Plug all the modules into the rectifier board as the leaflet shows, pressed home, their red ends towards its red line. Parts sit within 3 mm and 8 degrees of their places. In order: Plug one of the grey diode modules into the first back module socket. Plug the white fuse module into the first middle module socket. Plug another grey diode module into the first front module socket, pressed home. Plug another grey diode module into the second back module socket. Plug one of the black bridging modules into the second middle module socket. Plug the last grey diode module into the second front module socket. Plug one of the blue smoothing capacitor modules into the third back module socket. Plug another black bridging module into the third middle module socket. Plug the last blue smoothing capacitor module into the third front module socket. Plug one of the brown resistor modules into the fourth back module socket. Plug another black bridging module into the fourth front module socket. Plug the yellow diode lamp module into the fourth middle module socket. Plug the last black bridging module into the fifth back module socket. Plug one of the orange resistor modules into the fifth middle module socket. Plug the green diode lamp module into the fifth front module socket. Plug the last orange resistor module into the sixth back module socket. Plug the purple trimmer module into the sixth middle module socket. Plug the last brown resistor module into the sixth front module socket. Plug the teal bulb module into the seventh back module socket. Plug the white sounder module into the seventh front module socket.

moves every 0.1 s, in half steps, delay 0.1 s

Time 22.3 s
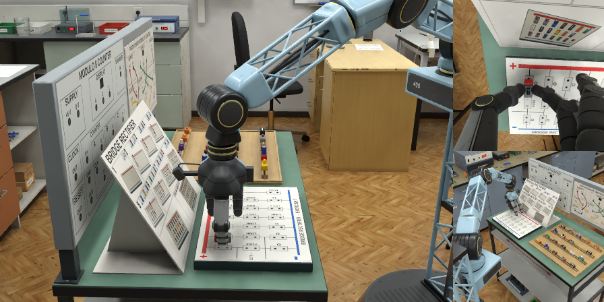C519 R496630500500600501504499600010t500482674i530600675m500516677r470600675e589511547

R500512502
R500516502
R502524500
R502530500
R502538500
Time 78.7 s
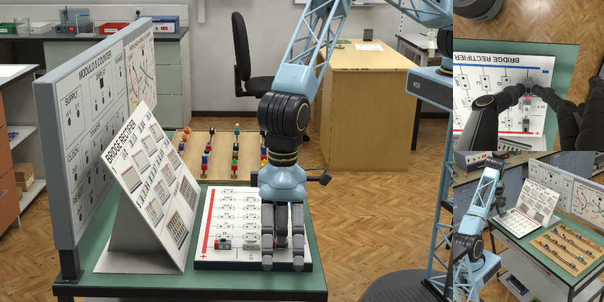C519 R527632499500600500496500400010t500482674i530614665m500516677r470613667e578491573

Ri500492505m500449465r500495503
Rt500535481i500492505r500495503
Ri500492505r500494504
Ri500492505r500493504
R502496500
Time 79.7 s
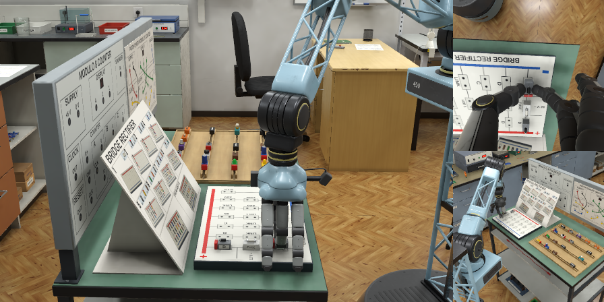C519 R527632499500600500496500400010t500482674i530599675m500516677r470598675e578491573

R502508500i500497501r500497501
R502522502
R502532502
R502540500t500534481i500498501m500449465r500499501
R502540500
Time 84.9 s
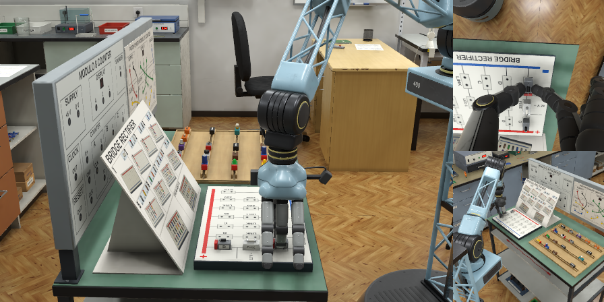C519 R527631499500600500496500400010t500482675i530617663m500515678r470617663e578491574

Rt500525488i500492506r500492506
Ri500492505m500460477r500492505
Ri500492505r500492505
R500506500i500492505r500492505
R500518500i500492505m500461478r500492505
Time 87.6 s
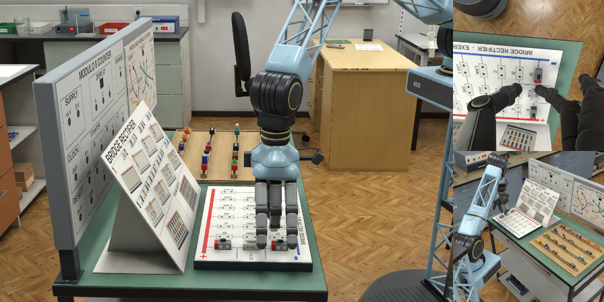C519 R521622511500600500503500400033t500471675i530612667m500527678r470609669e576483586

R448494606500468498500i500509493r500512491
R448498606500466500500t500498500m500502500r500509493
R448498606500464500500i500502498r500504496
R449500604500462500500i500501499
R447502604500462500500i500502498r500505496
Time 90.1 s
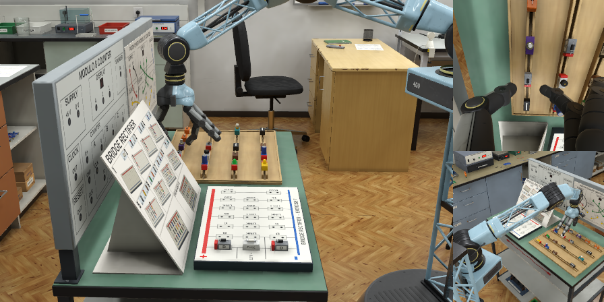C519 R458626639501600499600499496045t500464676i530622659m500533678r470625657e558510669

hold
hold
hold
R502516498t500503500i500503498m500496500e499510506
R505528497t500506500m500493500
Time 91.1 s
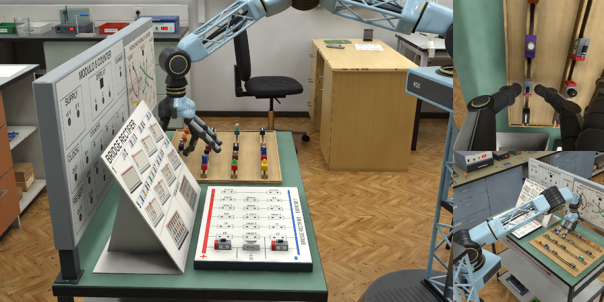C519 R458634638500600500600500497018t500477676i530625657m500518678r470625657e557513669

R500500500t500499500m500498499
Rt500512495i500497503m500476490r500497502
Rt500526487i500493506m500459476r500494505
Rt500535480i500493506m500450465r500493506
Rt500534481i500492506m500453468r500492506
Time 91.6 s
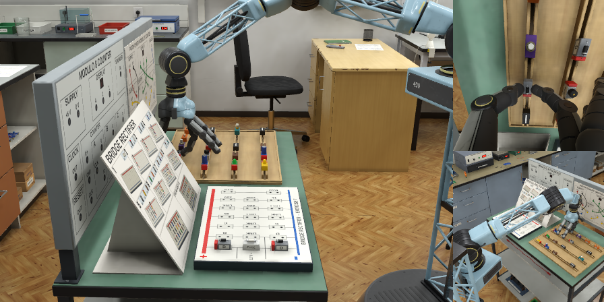C519 R458634638500600500600500497011t500480675i530620661m500514677r470621660e557513669

R500496500t500534481i500492506m500452467r500492506
R500482500t500535481i500492506m500451466r500492506
R501460496i500492505m500450465r500492505
R505434483500502500500i500492505r500492505
R513420462500504500500i500492505r500492505
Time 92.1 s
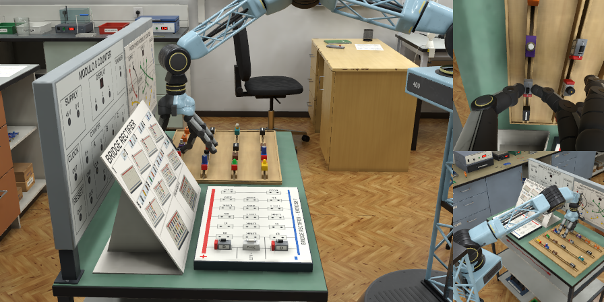C519 R458628638500600500600500497010t500481675i530608669m500514677r470608669e558508669

R520426433500512500500i500492505r500492505
R527446409502524500500
R531468396502532498500
R532482390500536498500e500470443
R531492394500538500500e500478445
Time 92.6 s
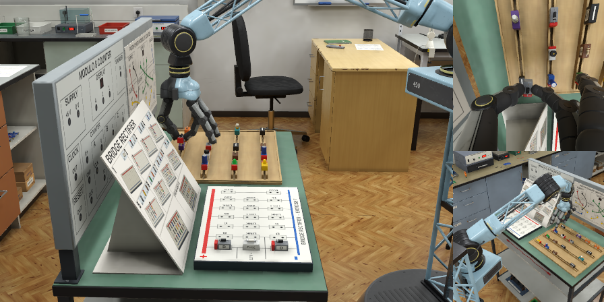C519 R465614617500600501598500478010t500481675i530600675m500514677r470599675e560495657

R530498400500540500500
R530500402500540500500
R530498404500538500500
R529500408500538500500
R527500409500538500500
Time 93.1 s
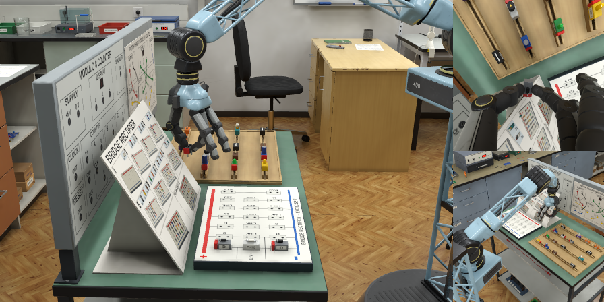C519 R473613591500600501584501445010t500481675i530600675m500514677r470599675e561490640

R526500411500538500500
R527500409500540500500
R526500411500540500500
R527498409500538500500
R526498411500538500500
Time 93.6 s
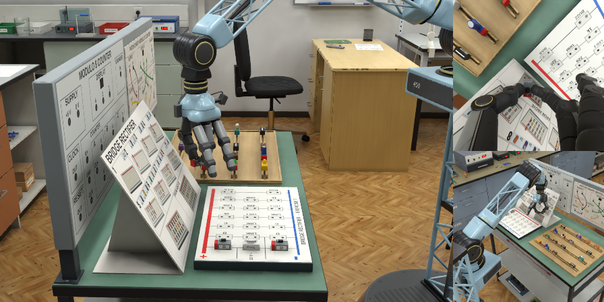C519 R480614567500600501559501419010t500481675i530600675m500514677r470599675e562489623

R529498408500538500500
R529500406500540500500
R530500402500540502500
R531502398502538502500e511512429
R531506394502538500500e512520425
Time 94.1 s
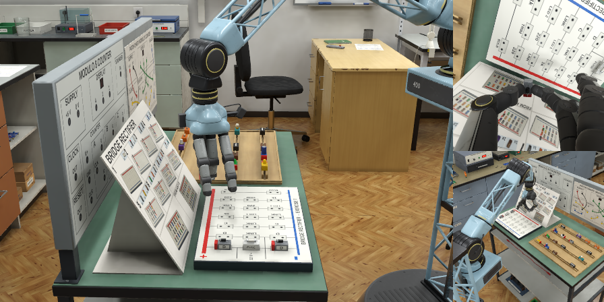C519 R487613542500600501526501404010t500481675i530599675m500514677r470599675e565490604

R532516392500536500500
R531526394500532500500
R529544410500522500500
R523562429500512500500
R513562460
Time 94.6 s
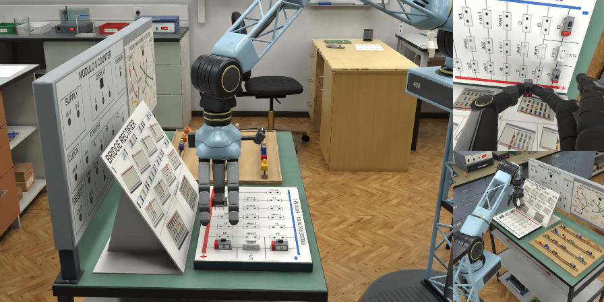C519 R495621516501600502499502400010t500481675i530599675m500514677r470599675e567500585

R504548487498502502500
R500526500498500502500
hold
hold
hold
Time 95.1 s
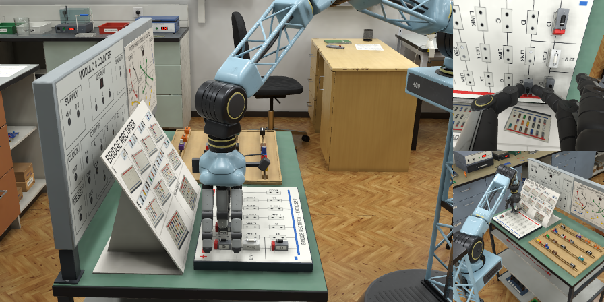C519 R496629512501600502498502400010t500481675i530599675m500514677r470599675e566504583

R500502502
R500508500498502502500
R500514500
R500516500
R500524500
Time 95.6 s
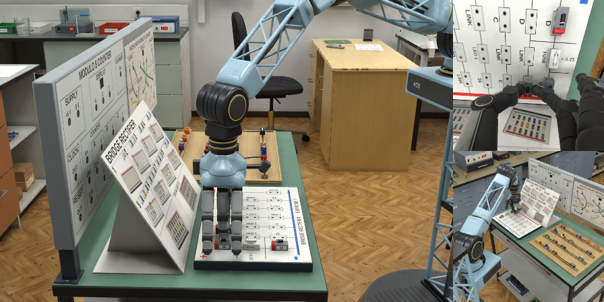C519 R496631512500600501497501400010t500481675i530599675m500515677r470599675e566505583

R500534500
R500538500
R500542500
R500536500
hold
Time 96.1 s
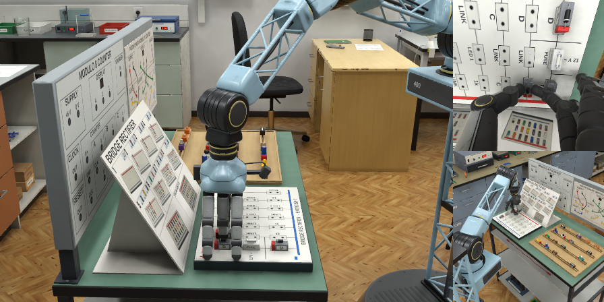C519 R496634512499600500497500400010t500481674i530599675m500514676r470599675e565506583

R500520500
R500506500
R500504500
R500504500
hold
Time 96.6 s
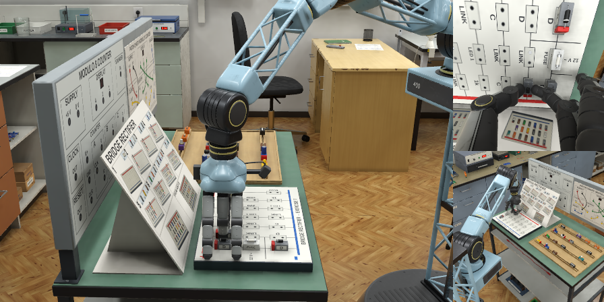C519 R496634512500600501497501400010t500481674i530599675m500515677r470599675e566506583

hold
R498502500t500519492m500471486
Rt500501500m500499500
R498500498t500499500m500500501
R498498498m500500499
R500482498t500500499m500500499
R501464506t500500499
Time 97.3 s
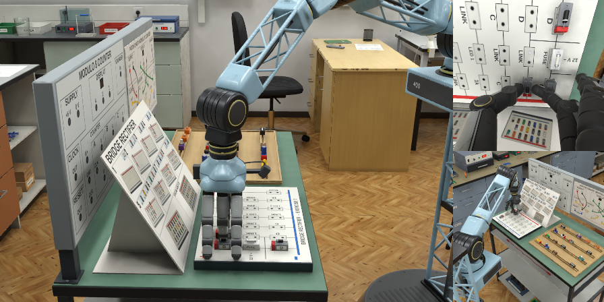C519 R496632512500600501497501400015t500478675i530599675m500516677r470599675e566505583

R501450539500496500500t500496499i500502499m500505500r500502499
R501450575500490498500t500491501i500513492m500511501r500513492
R498460601500482498500t500487501i500515491m500514501r500519488
R498474611500476498500t500488502i500514490m500512501r500518487e494448588
R495486617500470498500t500492501i500511491m500508500
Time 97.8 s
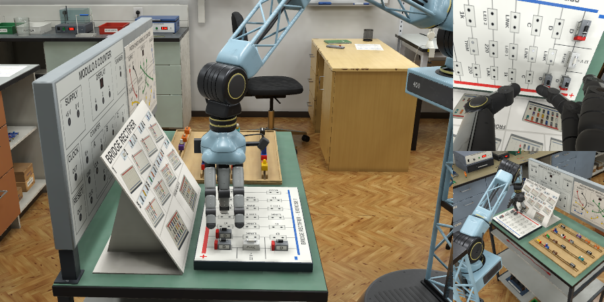C519 R496622531500600501509501400038t500468675i530615666m500529678r470617664e566491598

R491492618500466500500t500497500i500505496r500505496
R489496614500462500500t500499500i500506495m500502500r500510492
R487498605500460498500i500506495r500509492
R483498603500460498500i500505496r500505496
R481500596500462498500i500505496r500503497
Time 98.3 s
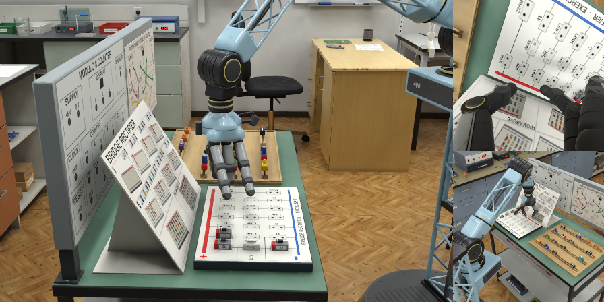C519 R493621560500600500542500409045t500465676i530618663m500533678r470623659e565484620

R480500590500462500500i500505496r500502498
R477500581500460500500i500505496
R475500581500460500500
R474500577500462498500
R470500574500462500500
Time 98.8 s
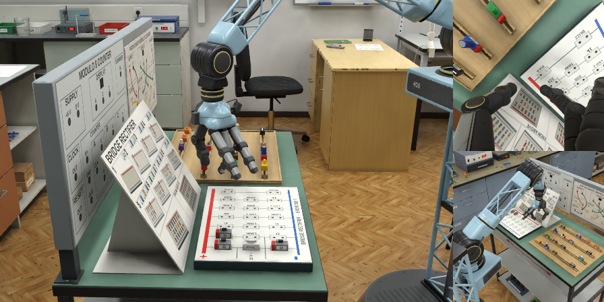C519 R487620582500600500572500430045t500465676i530624657m500533678r470625657e563485637

R467500569500460500500
R465500569500460500500
R462502566500462500500
R458500565500462500500
R454500563500460500500e489538549
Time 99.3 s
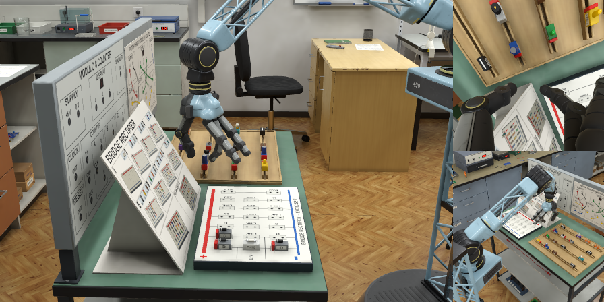C519 R477620600500600500592500460045t500465676i530625657m500533678r470625657e561492651

R446502561500460500500
R440506562500462500500
R432510559500464500500
R432516553500470502500
R448528537500482502500
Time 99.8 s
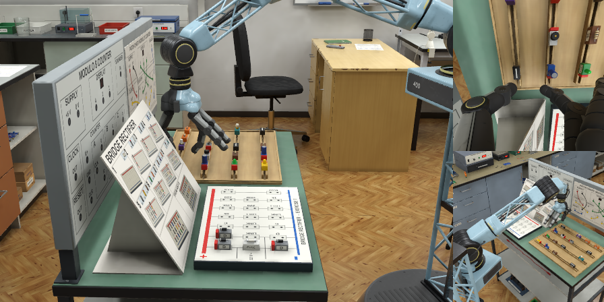C519 R461622616501600500600499493045t500465676i530625657m500533678r470625657e556506659

R474532518
R493522503
hold
hold
hold
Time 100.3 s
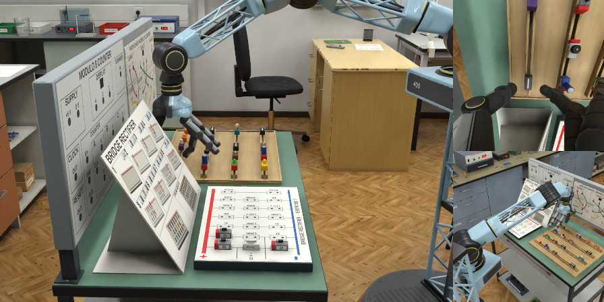C519 R458627618500600500600500496045t500465676i530625657m500533678r470625657e555511659

R500516498t500503500m500497500
R500532498t500507500m500493500
R500538500t500510500m500490500
R500528500502500500500t500511500m500489500
R502514500t500512500m500488500
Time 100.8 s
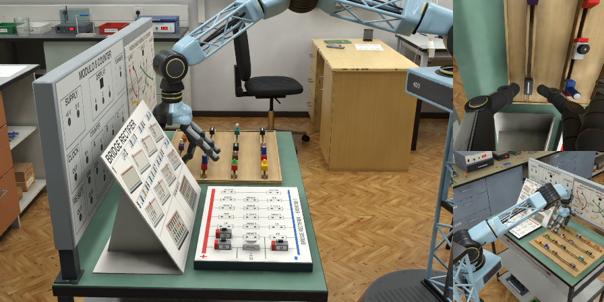C519 R457633618500600500600500496028t500473676i530625657m500524678r470625657e553515658

Rt500502500m500499500
Rt500510497i500497503m500485495r500497503
Rt500523490i500494505m500466483r500493506
R500500498t500535482i500493506m500451468r500493506
Rt500536480i500492506m500450466r500492506
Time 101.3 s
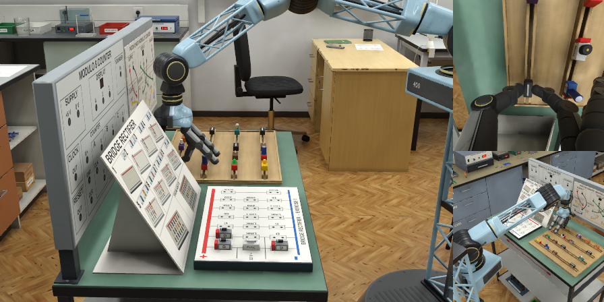C519 R458634618500600501600500496011t500481675i530620661m500515677r470619662e553515657

Ri500492506r500492506
Ri500492506m500450466r500492506
R500498500i500492505r500492505
R500484500t500534481i500492505r500492505
R505466497i500492505r500492505
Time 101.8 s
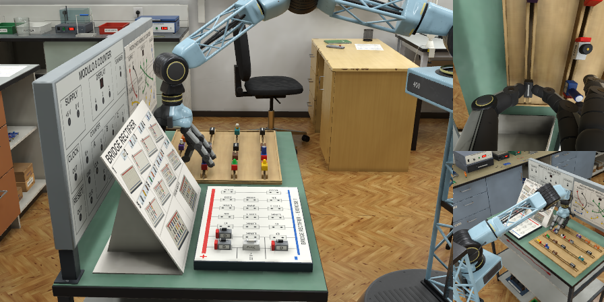C519 R457633618500600501600500496010t500482674i530607670m500516676r470607670e553514657

R520450479500502500500i500492505r500492505
R540444457500506500500
R557456435500516500500e521436487
R567470425500524500500
R570486419500530498500
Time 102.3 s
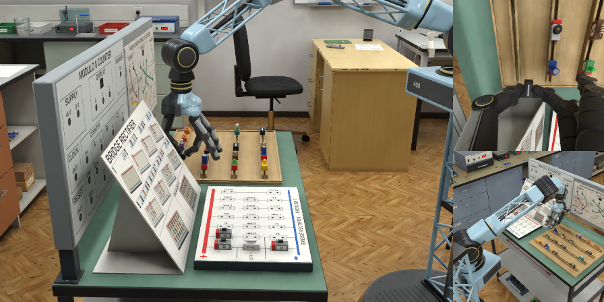C519 R469622605499600501599501485010t500482674i530600675m500516676r470600675e558499655

R568490417500534498500
R564494414500536498500
R559498419500536498500
R557500421498536498500
R552500424500538500500
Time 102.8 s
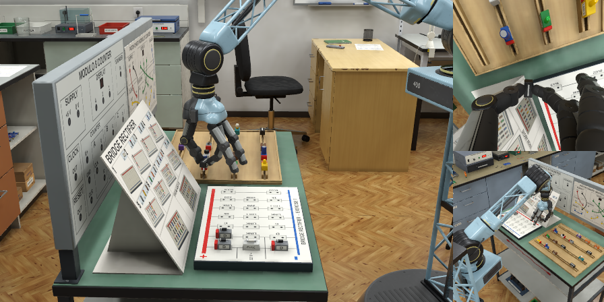C519 R485621584500600501589500454010t500482674i530600675m500516676r470599675e562488641

R548498427500538500500
R543498429500536500500
R539500430500536498500e509488453
R537500430500538498500
R535500429500536500500
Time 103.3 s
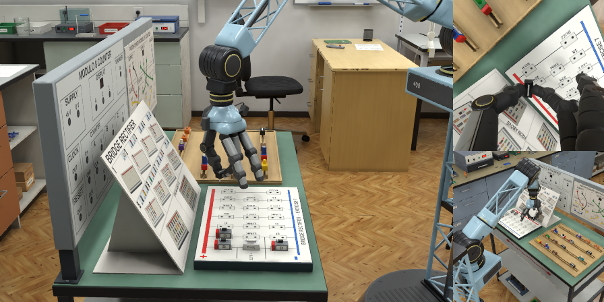C519 R496621565501600501568500427010t500482674i530600675m500516676r470599675e564484627

R535500429500536500500
R533500431500536500500
R529500428498536500500
R527498428498536500500
R526498425500538500500
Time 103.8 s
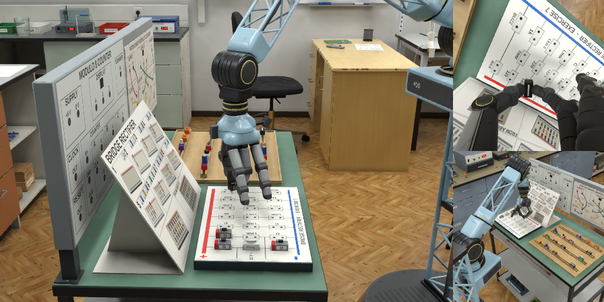C519 R505621546501600500540500408010t500482674i530600675m500516676r470599675e568482612

R524500423500538500500
R523502419500536500500
R520504414500536500500
R518508410500536500500
R514518409500530500500
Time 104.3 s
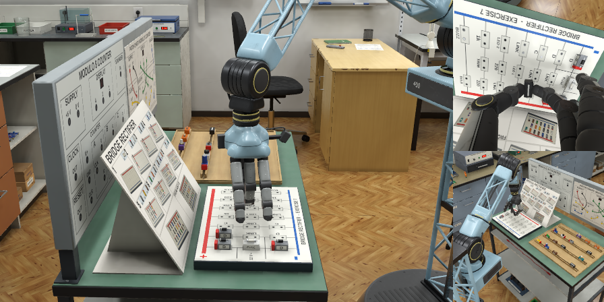C519 R510622524501600500507500400010t500482674i530600675m500516676r470599675e571485594

R509528416500522500500
R506536446500512502500
R502536476
R501522496
R500508500498500500500
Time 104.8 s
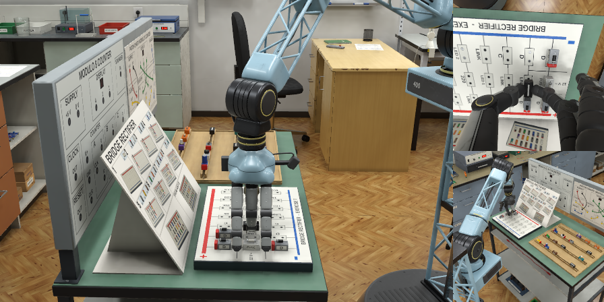C519 R512629512501600500496500400010t500482674i530600675m500516676r470599675e571493583

R500500500
hold
hold
R500500502498500500500
R500504502
R500510502498500502500
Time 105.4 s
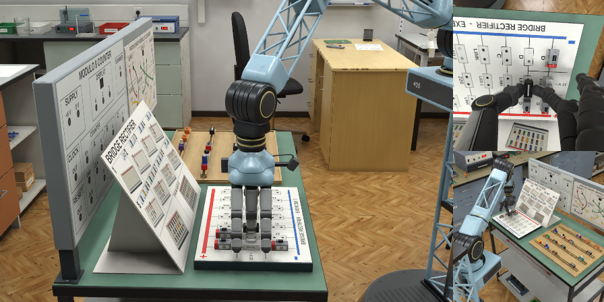C519 R512630512501600499496499400010t500482674i530600675m500516676r470599675e571493584

R502516502
R502524502
R500530500
R500536500
R500538502
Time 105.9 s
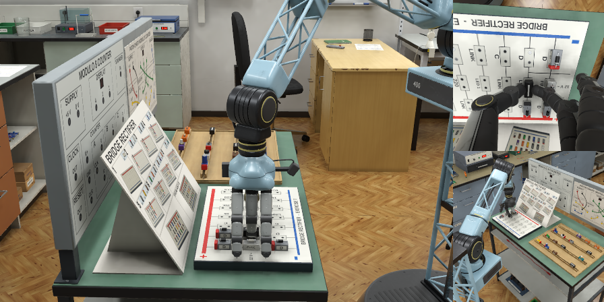C519 R512633512500600498496498400010t500483674i530600675m500516676r470599675e570495584

R500540502
R500528500
R500514500
R500500500
R500498500e497502508
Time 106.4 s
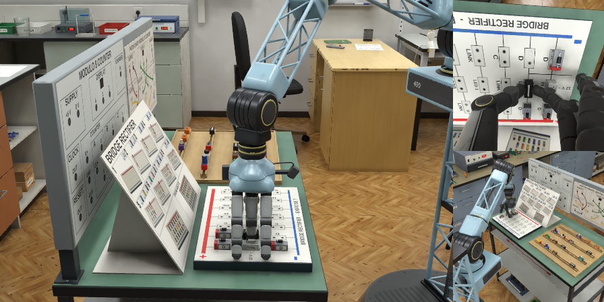C519 R512634512500600498496498400010t500482674i530600675m500516676r470599675e570495584

Re495504505
hold
hold
R500498500t500526487m500460477
R500496500t500509496m500485494
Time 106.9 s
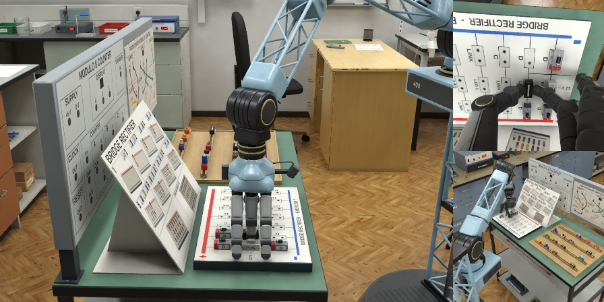C519 R512634512500600498496498400010t500482674i530600675m500516676r470599675e569495585

Rt500499500m500499500
R500492500m500501500
R500478500
R501460506t500500499m500500499
R504448535500504500500t500497500i500503498m500503500r500503498
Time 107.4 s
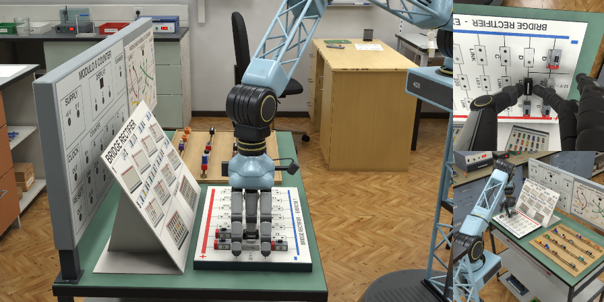C519 R512630512500600498496498400014t500480674i530600675m500517677r470599675e571492586

R508446569500510498500t500491501i500514491m500508501r500513492
R509458597500518498500t500488501i500515490m500512501r500519487
R506476611500526500500t500487501i500516489m500513501r500518487
R505490617502534498500t500491501i500513490r500513490
R503494616502536498500i500510492r500508494
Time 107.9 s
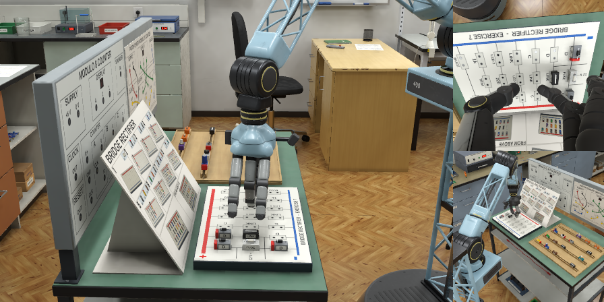C519 R513621536500600498477498403041t500467675i530618662m500531678r470620661e575476600

R497498617502538498500
R495498615500540500500
R492500612500540500500t500499500r500501499
R491500608502538498500i500501499
R485500605502538498500
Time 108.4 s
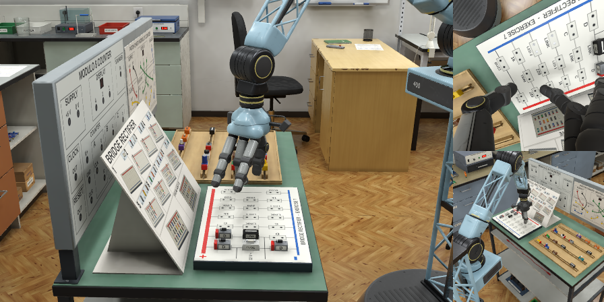C519 R512620566499600498445498417045t500465676i530624657m500533678r470623659e578468612

R483500603502540498500r500502498
R483498605502540500500
R479498604502540500500
R477498602500538500500r500503497
R475502605500538500500
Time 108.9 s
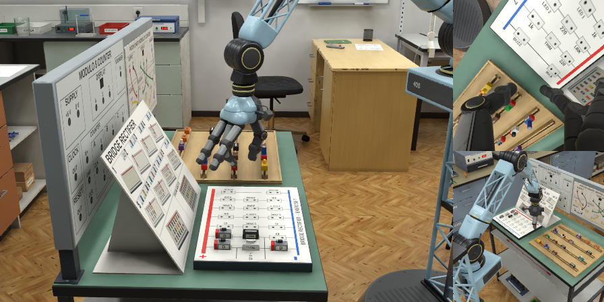C519 R507620593499600499419499442045t500465676i530625657m500533678r470622659e578465622

R472500607502540500500
R469500606502540498500
R464500607502538498500
R460500611500536500500
R460500611500536500500
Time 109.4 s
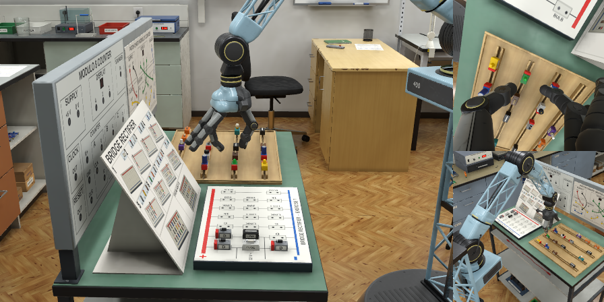C519 R498620622500600500404500473045t500465676i530625657m500533678r470622659e576467633

R458500608500534500500
R454504608502532500500e481526547
R452506605502528500500
R451510601502522500500
R455516589500516500500
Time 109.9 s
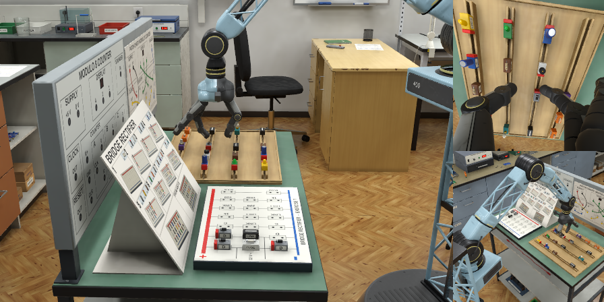C519 R486621649501600500400501501045t500465676i530625657m500533678r470622659e571475645

R469526559500508502500
R486532530
R497522508
R500508500
hold
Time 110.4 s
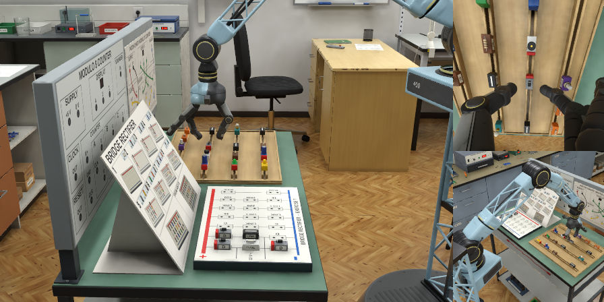C519 R482627658500600500400500504045t500465676i530625657m500533678r470622659e567481650

hold
hold
hold
R496516499500502500500t500503500m500497500r500502498
R494530497500504500500t500507500m500493500
R496538497t500510500m500490500
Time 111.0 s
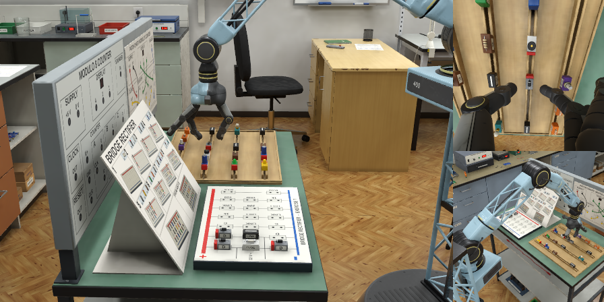C519 R482629658500600500400500505043t500466676i530625657m500532678r470622660e566483649

R498528500t500511500m500489500r500503497
R500516500t500512500m500488500
Rt500502500m500499500
Rt500510497i500497503m500485495r500502498
Rt500522490i500493506m500466483r500499501
